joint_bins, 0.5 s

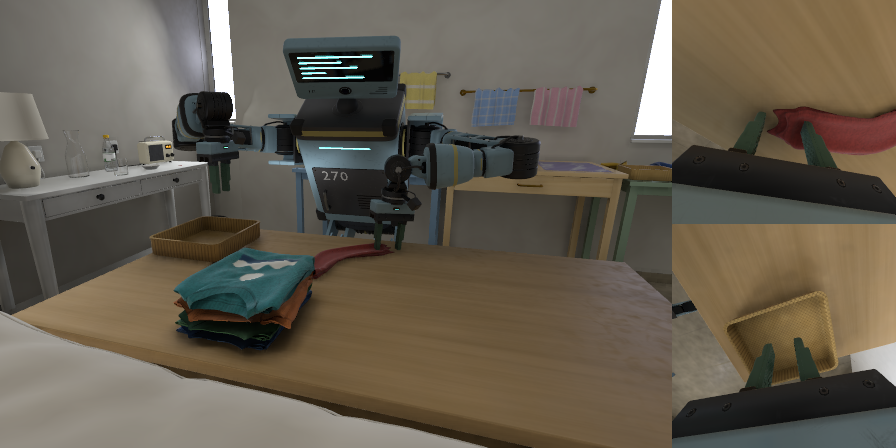R joints 129 47 -78 102 97 -105 -28, 517 -244 174, 0 -1 -100, 100 -10 0, 28. L joints 119 53 -94 131 80 -81 -69, 407 188 19, 5 -8 -100, 54 -84 9, 50. Torso joints 300. Base. Camera 1383 343 354, -92 -28 -27, -29 96 0

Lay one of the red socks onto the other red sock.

128 128 128 128 128 128 128 66 127 127 127 127 126 129 128 117 128 128 128 128
